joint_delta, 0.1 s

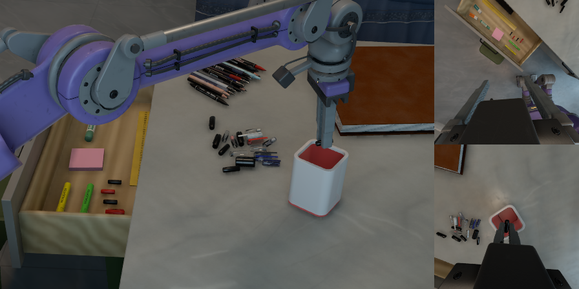R joints 6 55 76 2 68 21, 705 -255 307, 14 -1 -99, -46 -89 -6, 9. L joints 11 -5 74 3 76 -11, 400 248 533, 0 0 -100, 0 -100 0, 80. Torso joints 21. Camera -150 -820 979, 59 57 -57, 72 -70 5

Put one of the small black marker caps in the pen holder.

R499510539500500501498
